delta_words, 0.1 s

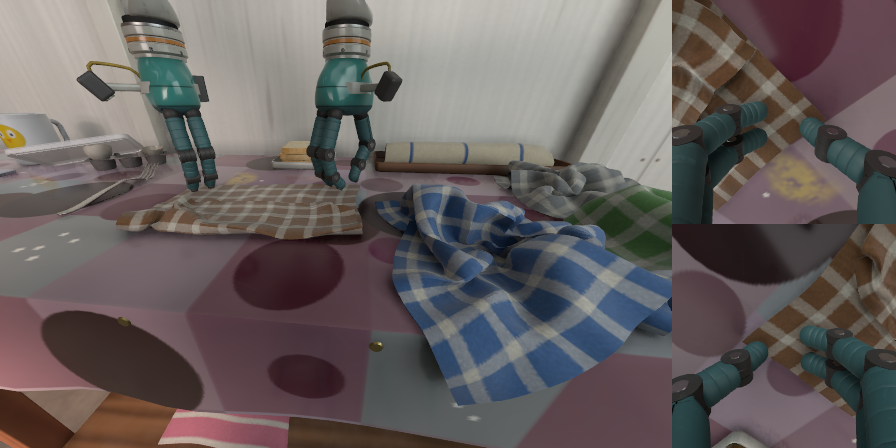R 14 102 346, 0 100 -1, -74 0 -67, 24, tips 0 -21 145, 12 20 146, -12 20 146. L -216 101 340, 0 100 0, -66 0 75, 24, tips 0 21 145, 12 -20 146, -12 -20 147. Base. Head 6 29. Camera 925, 0 48 88, 100 0 0

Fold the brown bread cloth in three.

R right 1 down 1 tipaway 0 open 4t500498501i500502501m500501501 L right 1 down 1 open 3t500502501i500499501m500499501 B500500500 E500500
